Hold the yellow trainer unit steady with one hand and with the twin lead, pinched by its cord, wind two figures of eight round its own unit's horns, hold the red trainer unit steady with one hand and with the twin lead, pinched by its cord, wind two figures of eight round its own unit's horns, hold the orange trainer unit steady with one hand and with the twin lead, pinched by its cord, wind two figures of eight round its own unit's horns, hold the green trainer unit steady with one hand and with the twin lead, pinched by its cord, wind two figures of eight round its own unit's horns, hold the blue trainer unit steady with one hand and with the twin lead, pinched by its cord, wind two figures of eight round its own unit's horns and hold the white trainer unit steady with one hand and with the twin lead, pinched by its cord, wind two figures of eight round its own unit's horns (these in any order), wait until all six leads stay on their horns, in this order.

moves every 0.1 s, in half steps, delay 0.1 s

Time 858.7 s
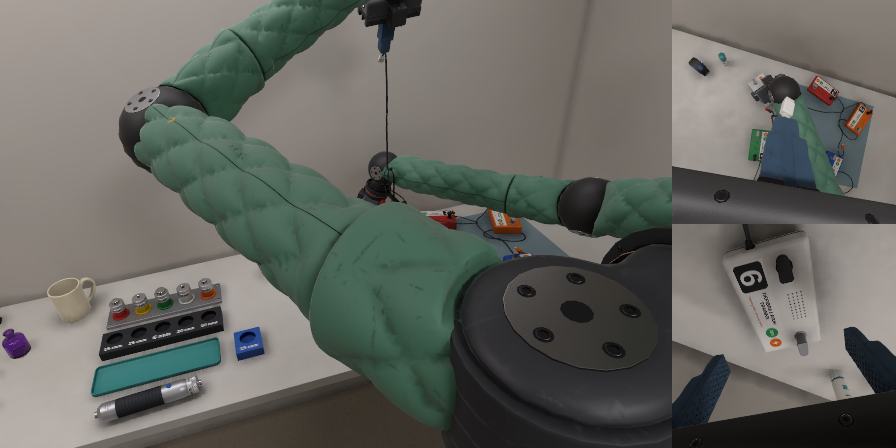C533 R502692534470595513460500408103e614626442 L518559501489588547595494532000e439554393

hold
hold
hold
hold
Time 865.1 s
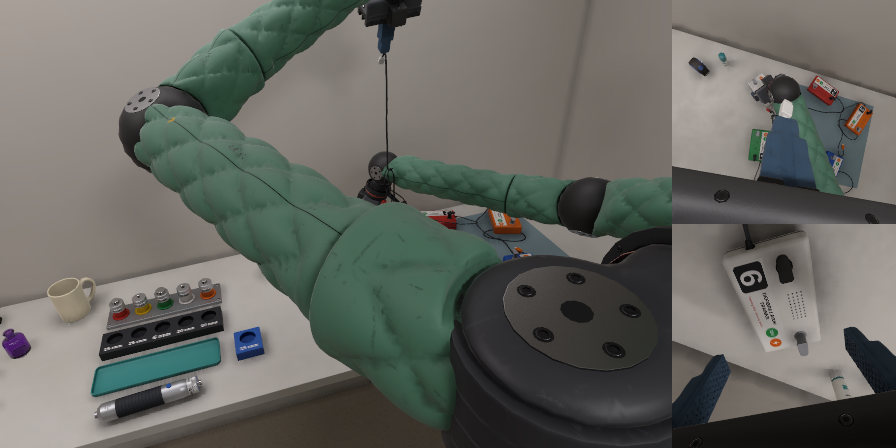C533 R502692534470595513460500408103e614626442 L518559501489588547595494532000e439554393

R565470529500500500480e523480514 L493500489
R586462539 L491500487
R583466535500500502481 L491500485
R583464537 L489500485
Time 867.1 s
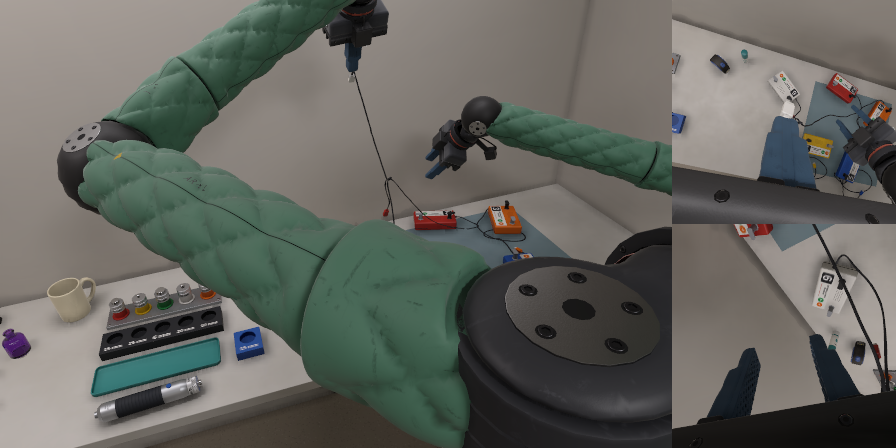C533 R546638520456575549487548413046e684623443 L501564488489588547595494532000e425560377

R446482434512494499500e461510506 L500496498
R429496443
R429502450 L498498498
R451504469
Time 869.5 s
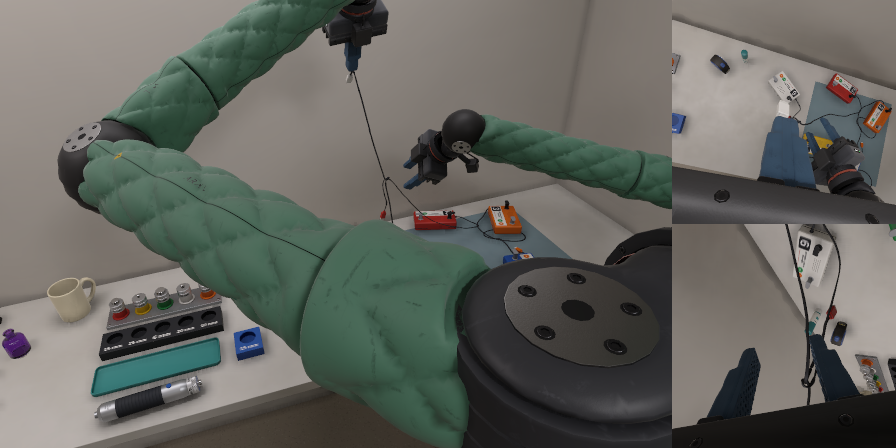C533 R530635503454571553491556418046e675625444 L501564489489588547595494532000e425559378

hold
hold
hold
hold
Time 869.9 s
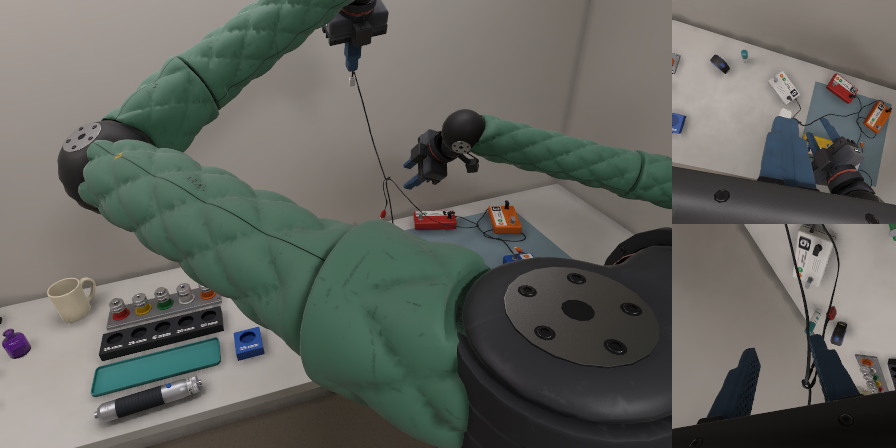C533 R530635503454571553491556418046e675625444 L501564489489588547595494532000e425559378

hold
hold
hold
hold
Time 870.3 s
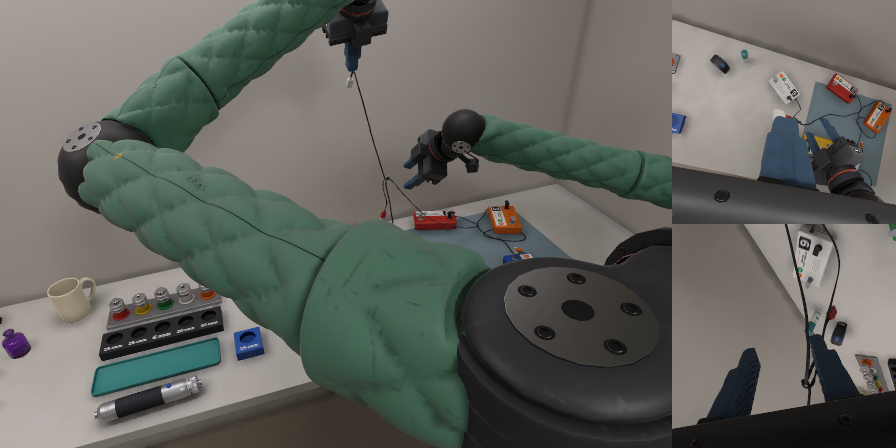C533 R530635503454571553491556418046e675625444 L501564489489588547595494532000e425559378

hold
hold
hold
hold
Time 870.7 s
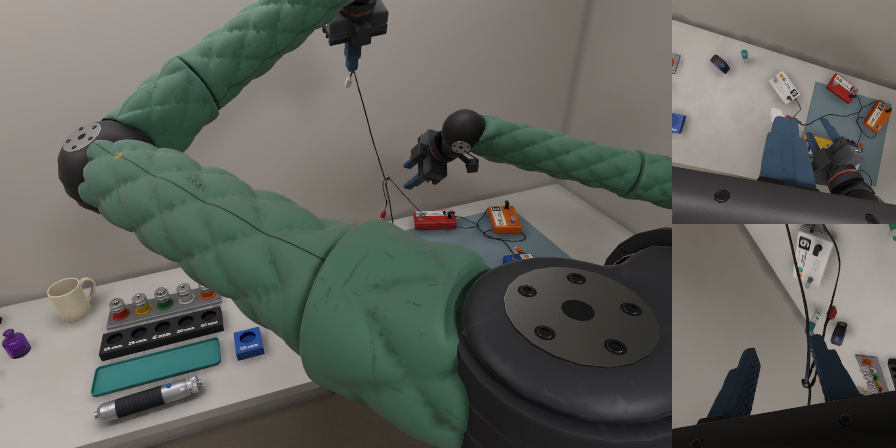C533 R530635503454571553491556418046e675625444 L501564489489588547595494532000e425559378

hold
hold
hold
hold
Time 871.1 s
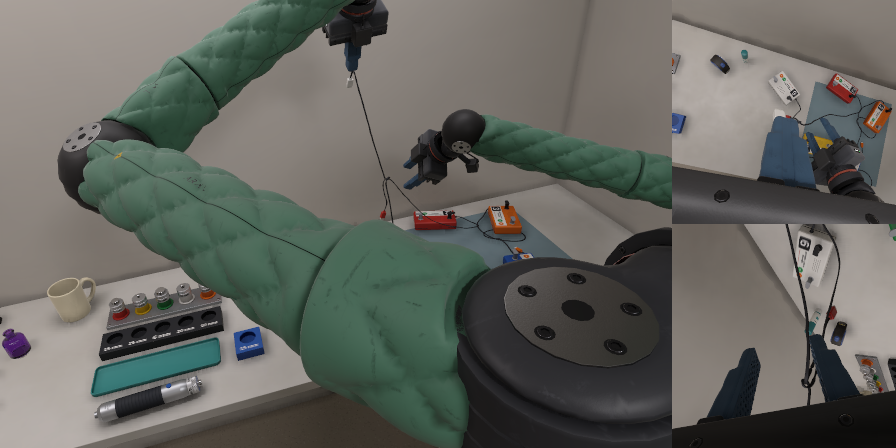C533 R530635503454571553491556418046e675625444 L501564489489588547595494532000e425559378

hold
hold
hold
hold
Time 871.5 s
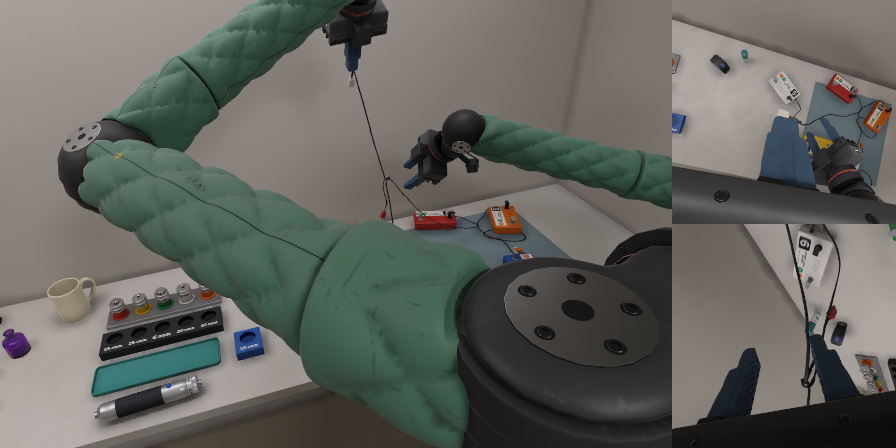C533 R530635503454571553491556418046e675625444 L501564489489588547595494532000e425559378

hold
hold
hold
hold
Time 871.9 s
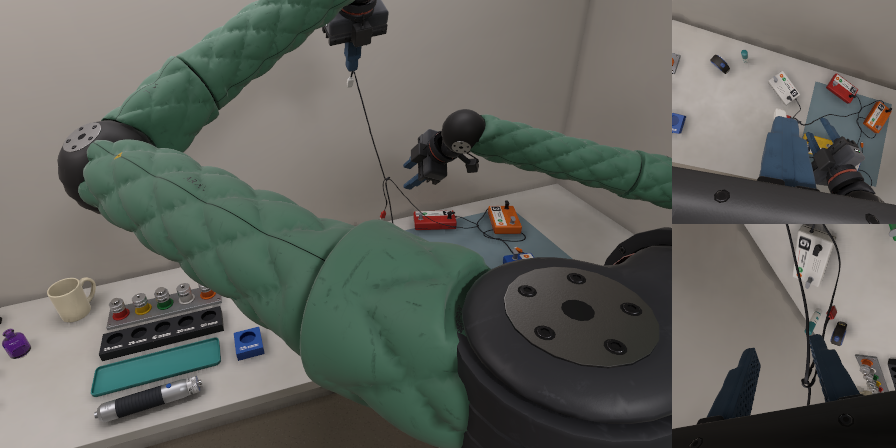C533 R530635503454571553491556418046e675625444 L501564489489588547595494532000e425559378

hold
hold
hold
hold
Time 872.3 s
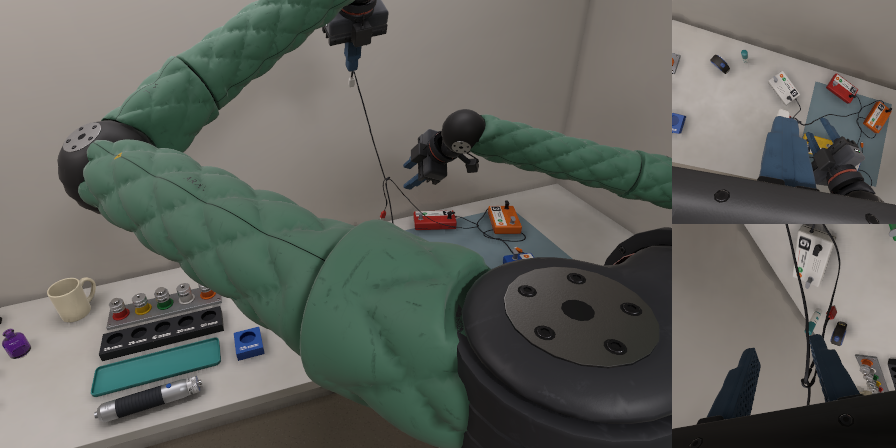C533 R530635503454571553491556418046e675625444 L501564489489588547595494532000e425559378

hold
hold
hold
hold
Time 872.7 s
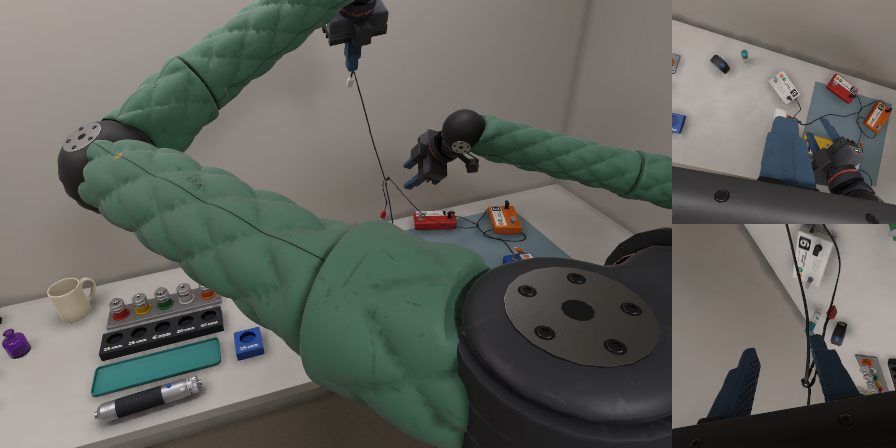C533 R530635503454571553491556418046e675625444 L501564489489588547595494532000e425559378

hold
hold
hold
hold
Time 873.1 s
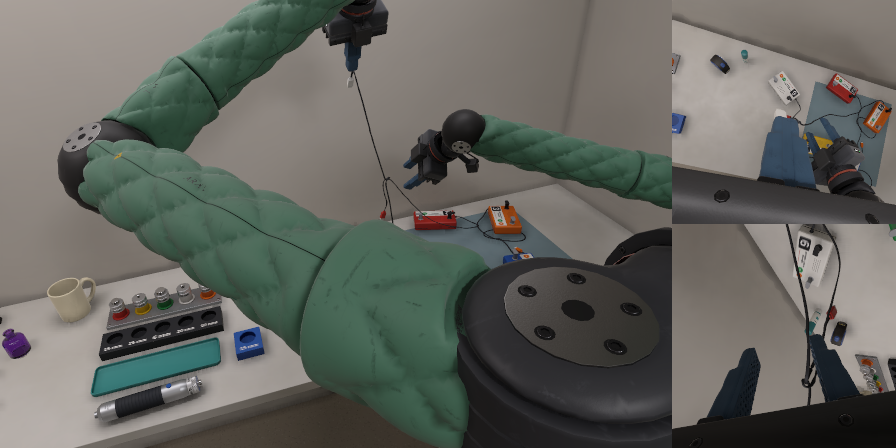C533 R530635503454571553491556418046e675625444 L501564489489588547595494532000e425559378

hold
hold
hold
hold
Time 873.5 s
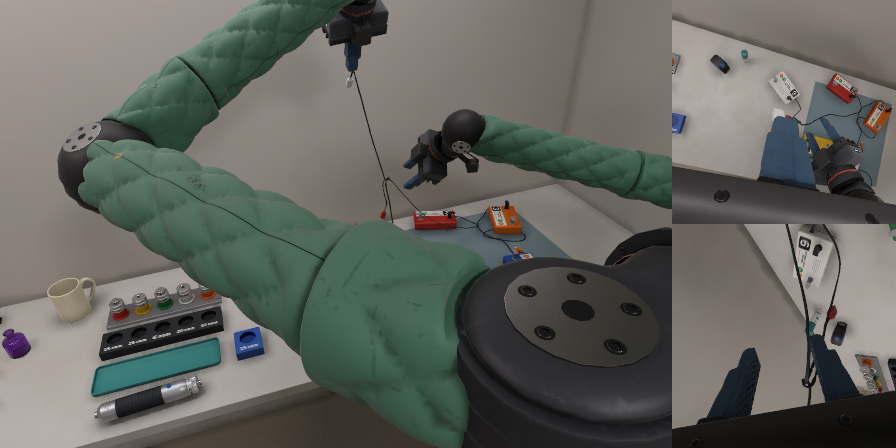C533 R530635503454571553491556418046e675625444 L501564489489588547595494532000e425559378

hold
hold
hold
hold
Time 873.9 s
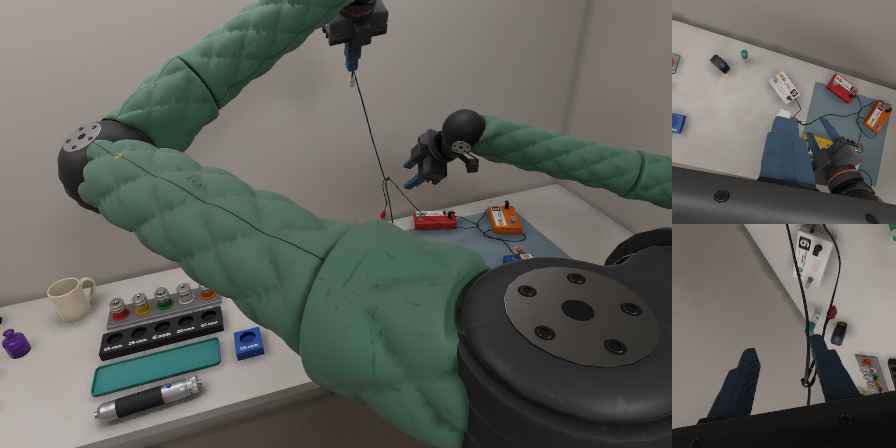C533 R530635503454571553491556418046e675625444 L501564489489588547595494532000e425559378

R499510492493510507500
R495524485488520515500
R491534485486522517500
R489534489486520517496
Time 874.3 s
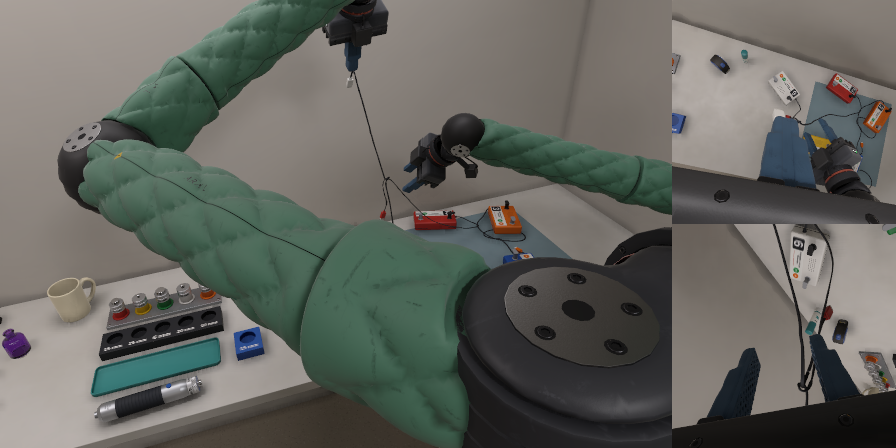C533 R530638502454571554483552416046e674629442 L501564489489588547595494532000e425559378

R488532499491514511500
R487528509495508506494
R484522514
R486518515
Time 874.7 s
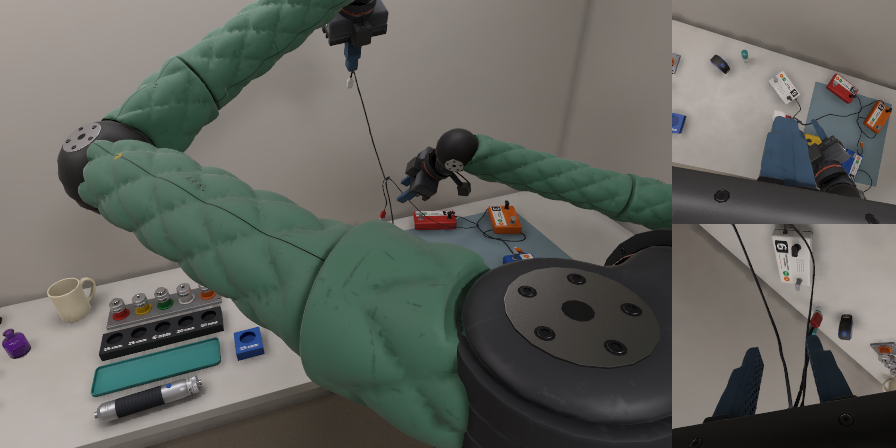C533 R527645502454571553469544415040e670636439 L501564489489588547595494532000e425559378

R495510508
hold
hold
R502496498500500500460
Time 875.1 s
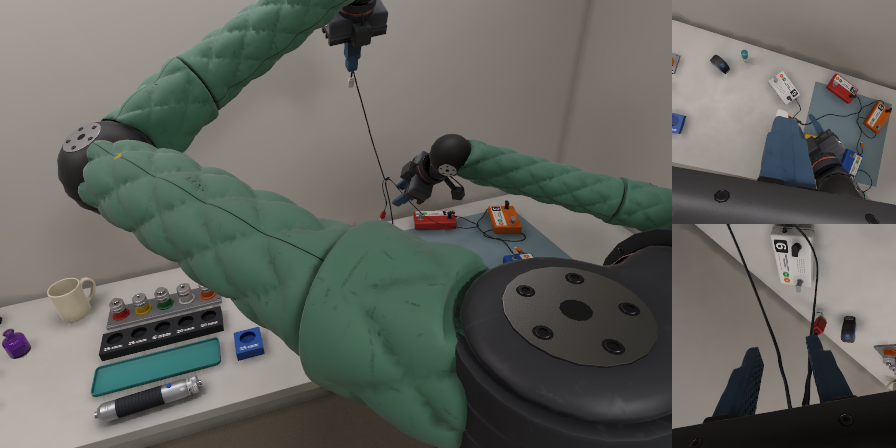C533 R525648505454571553469544416040e668637438 L501564489489588547595494532000e425559378

R502496498
hold
hold
hold
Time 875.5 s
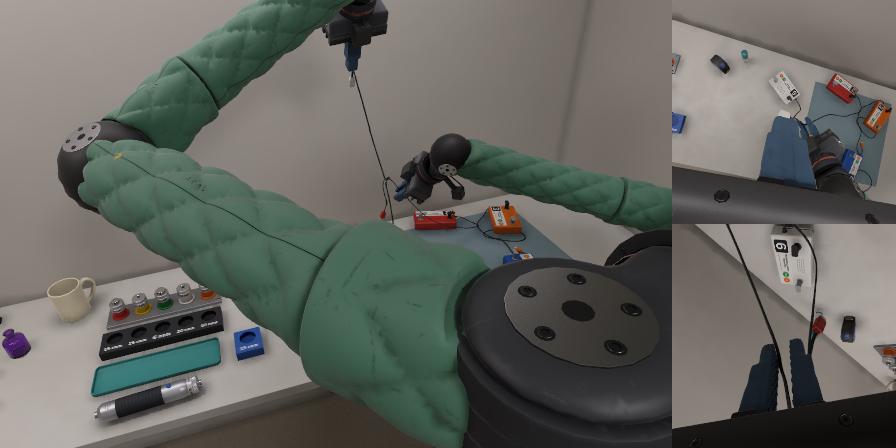C533 R525648504454571553469544415012e668637438 L501564489489588547595494532000e425559377

hold
hold
hold
hold
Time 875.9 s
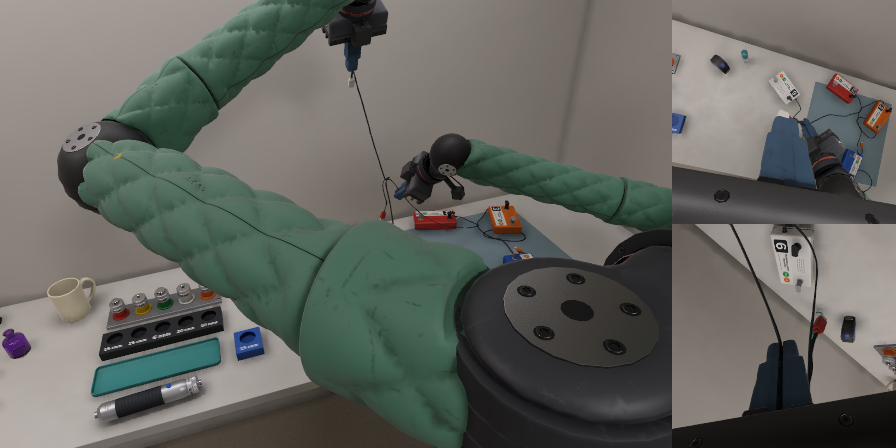C533 R524648504454571553469544415001e668637438 L501564489489588547595494532000e425559378

R525502515500504498500 L500506496
R547506529499508494500 L495516491
R558508538497508492500 L493522491
R556506538499508492500 L495520491
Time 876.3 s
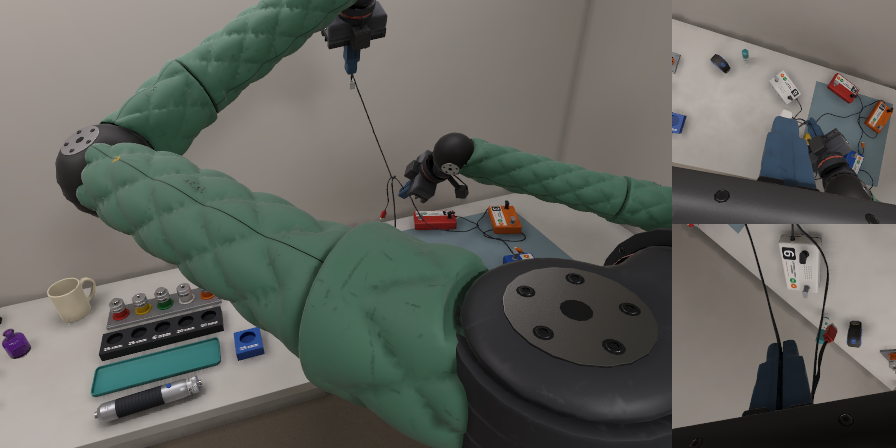C533 R529649508457572554468544416001e670636438 L500566488489588547595494532000e424561377

R556506538499508492500e517482506 L495520491e496512496
R559506536499510492500 L493520489
R557504536499510492500 L491518489
R557508536499508492500 L493520489
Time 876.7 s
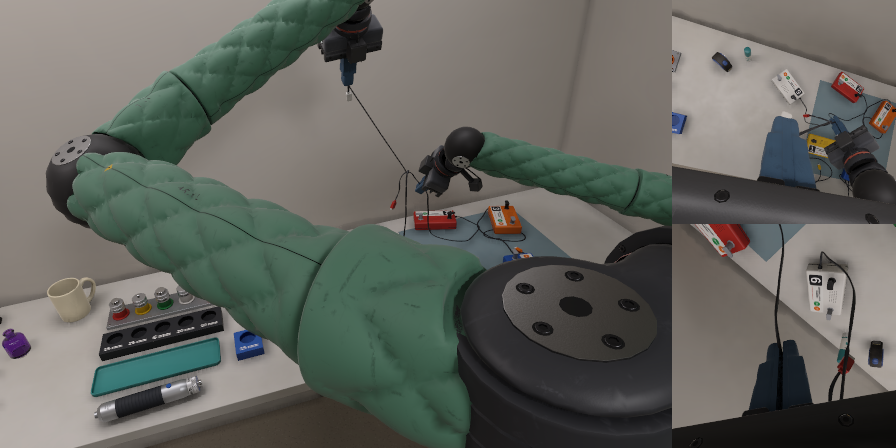C533 R541651516465575556465545418001e676633439 L498571487489588547595494532000e422562374

R556506538499508492500 L493520491
R557508536499510492500 L493520491
R557506536499510492500 L493520491
R553506534499508492500 L493518491
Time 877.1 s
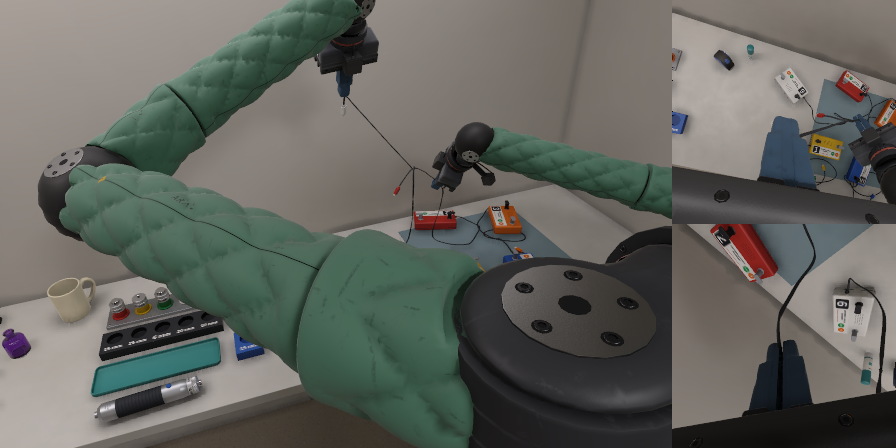C533 R551653523472577557463546419001e681631439 L496575485489588547595494532000e420565371

R536502522 L497510492
R514500505500502498500
L502496498
hold
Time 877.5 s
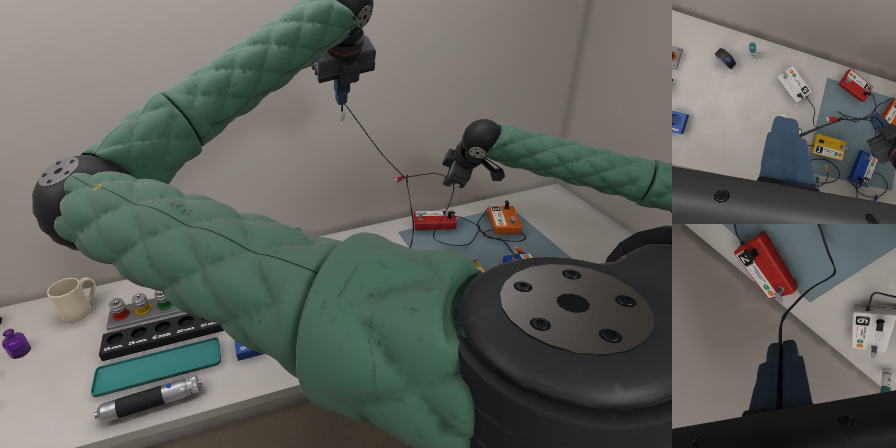C533 R560654528478579557462547420001e684629439 L495579484489588547595494532000e418567369

R500496498
hold
R500496498
R500496498
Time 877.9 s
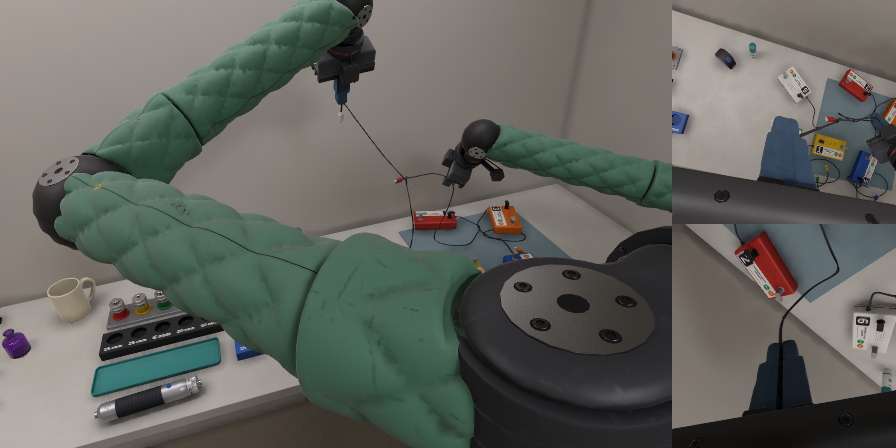C533 R559654528478579557461547421001e683629439 L495579484489588547595494532000e419567369

hold
hold
hold
hold
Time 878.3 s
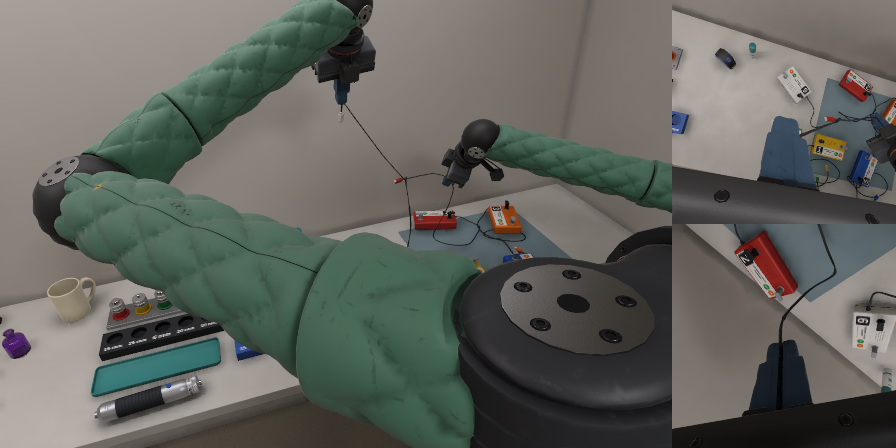C533 R559654528478579557461547421001e683629439 L495579484489588547595494532000e419567369

hold
hold
hold
hold
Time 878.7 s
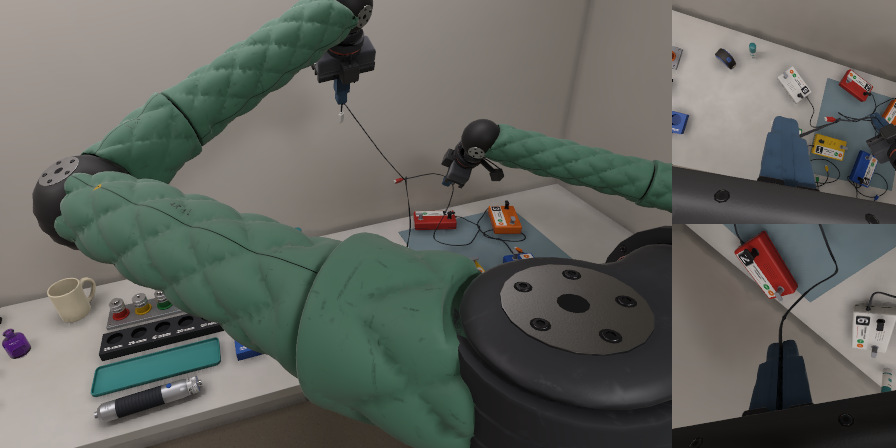C533 R559654528478579557461547421001e683629439 L495579484489588547595494532000e419567369

R516500506500502498500 L495508491
R531504515498504498500 L486522484
R540506520496506498500 L482528482
R540506520496506498500 L482526482
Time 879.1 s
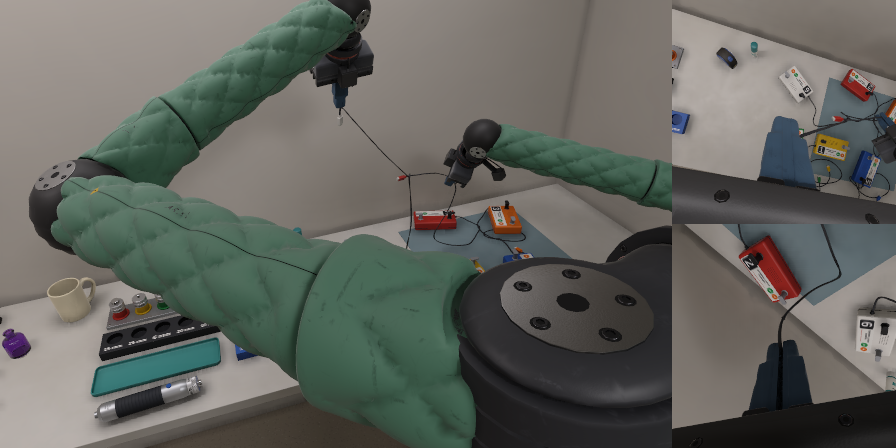C533 R562655530480579557461547421001e684629439 L493581483489588547595494532000e417568367

R538504518498506496500e504492504 L482524482
R538506518498506496500e501490506 L482526482
R538506518498506498500 L482526482
R538504520498504498500 L484524482
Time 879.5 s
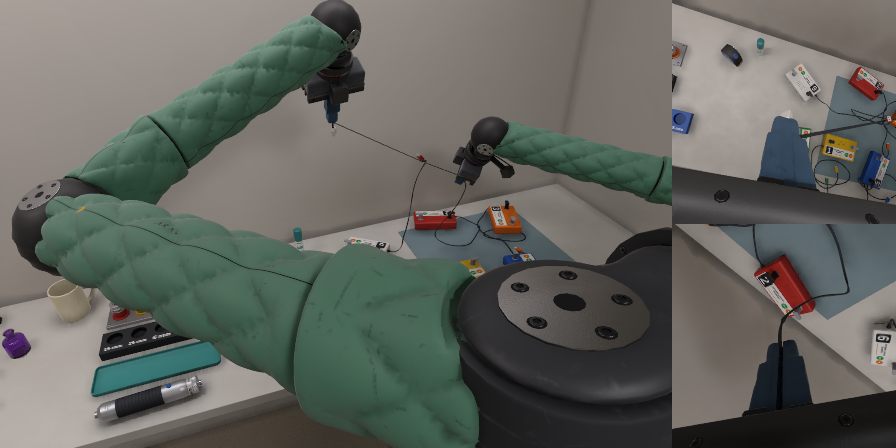C533 R569656534484581557459547422001e688627439 L489587480489588547595494532000e414571362

R525502513498502498500 L489514487
R510498503
hold
hold
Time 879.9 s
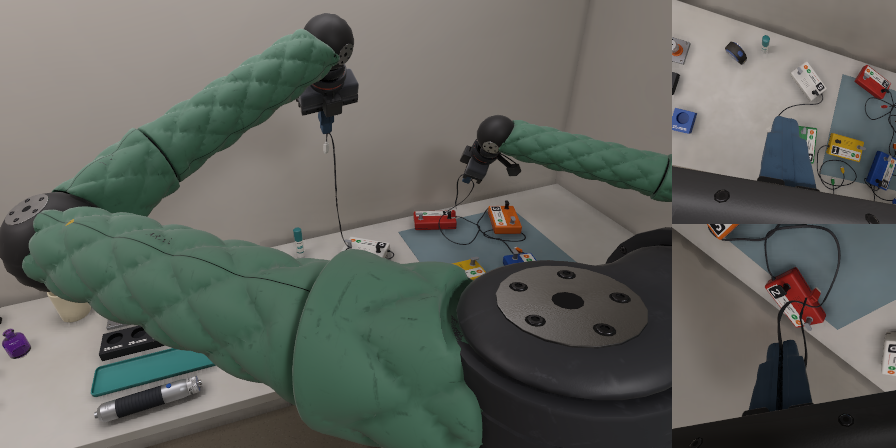C533 R575658537486582556458546422001e689627438 L486591478489588547595494532000e412573358

hold
hold
hold
hold
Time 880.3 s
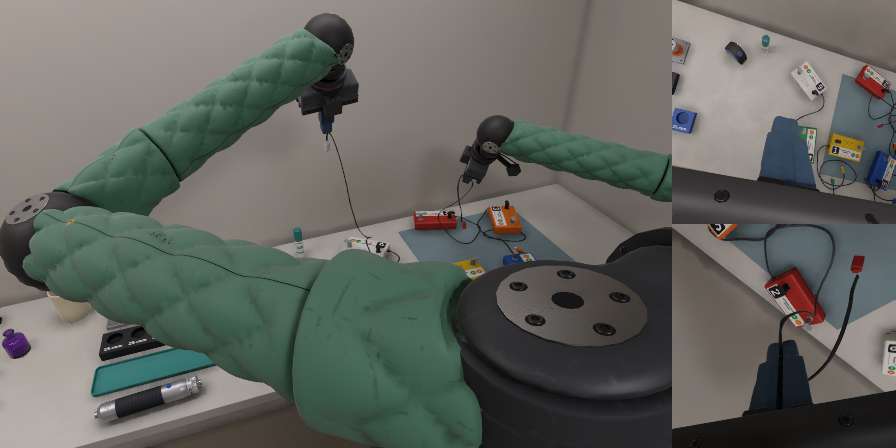C533 R575658537486582556458546422001e689627439 L486591478489588547595494532000e412573358

R502496498
hold
hold
hold
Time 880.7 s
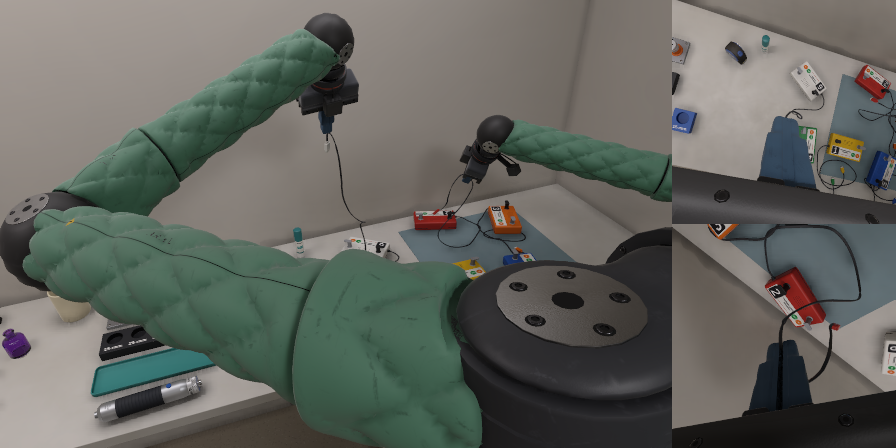C533 R575658537486582556458546422001e689627439 L486591478489588547595494532000e412573358

hold
hold
hold
hold
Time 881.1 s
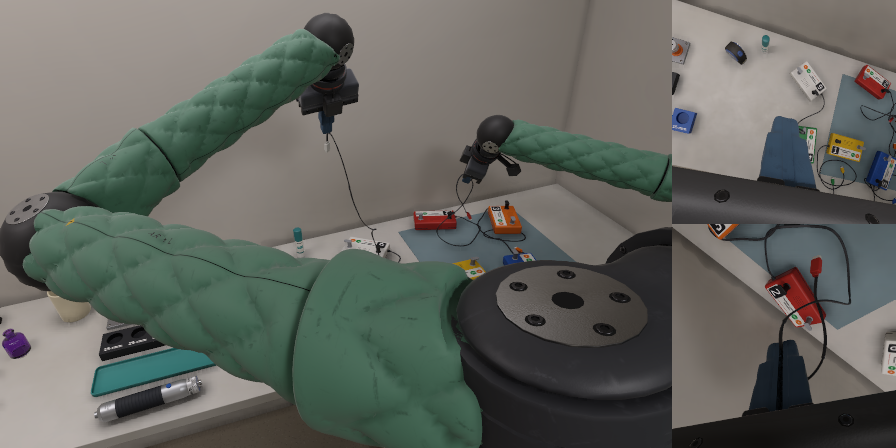C533 R575658537486582556458546422001e689627439 L486591478489588547595494532000e412573358

hold
hold
hold
hold
